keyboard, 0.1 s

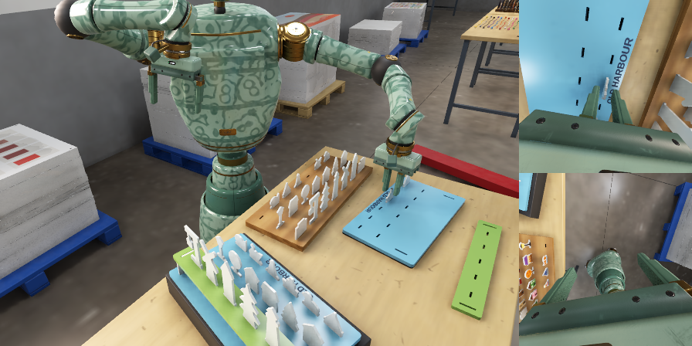R -223 315 878, -16 99 -3, -96 -15 25, 110. L 357 575 850, 0 100 0, -72 0 69, 22. Base. Camera 627, -2 52 86, 100 3 0

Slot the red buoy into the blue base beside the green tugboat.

L> a5 r15 w2
